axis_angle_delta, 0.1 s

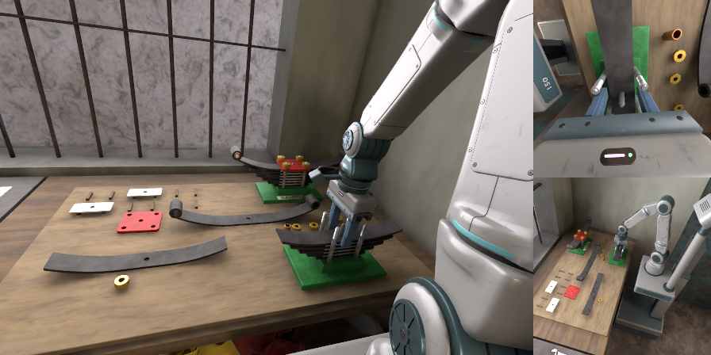R 375 -65 107, 0 0 -100, 100 1 0, 53. Base. Camera -32 256 462, 86 -27 -44, -25 -96 11

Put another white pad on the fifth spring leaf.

position: 0.0 0.1 2.4
base: 0.0 0.0 0.0
